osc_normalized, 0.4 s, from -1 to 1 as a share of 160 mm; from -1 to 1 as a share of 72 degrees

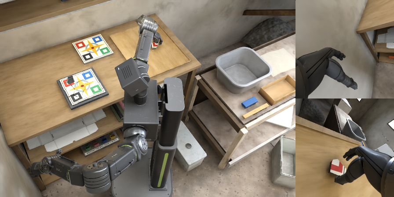R -66 -738 48, 0 0 -100, -99 17 0, 60, tips 12 3 105, 20 76 105, 5 76 106, -9 34 56, -18 33 50. L 519 268 111, 0 -1 -100, -98 18 0, 79, tips 13 7 104, 20 -85 106, 5 -85 105, -8 -34 55, -18 -33 50. Base. Camera 93 832 1492, -6 -59 -80, -100 1 6

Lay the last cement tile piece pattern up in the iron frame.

[-0.013, 0.009, -0.079, 0.000, 0.000, 0.000, -0.29, 0.000, 0.024, 0.000, 0.000, -0.038, 0.000, -0.001, -0.036, 0.004, 0.000, 0.000, 0.000, 0.000, 0.000, 0.000, 0.000, 0.000, 0.000, 0.000, 0.000, 0.000, -0.96, 0.000, 0.000, 0.000, 0.000, 0.000, 0.000, 0.000, 0.000, 0.000, 0.000, 0.000, 0.000, 0.000, 0.000, 0.000, 0.000, 0.000, 0.000]
